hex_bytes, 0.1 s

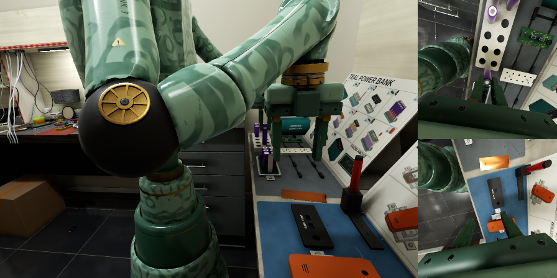R 146 162 357, 0 100 0, 99 0 -14, 57. L 194 239 774, 0 100 0, 99 0 -14, 17. Base. Camera 338, -2 33 94, 100 6 0

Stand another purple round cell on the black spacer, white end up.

8008008008008008007AE6DA7D7807800800800EFC800800800
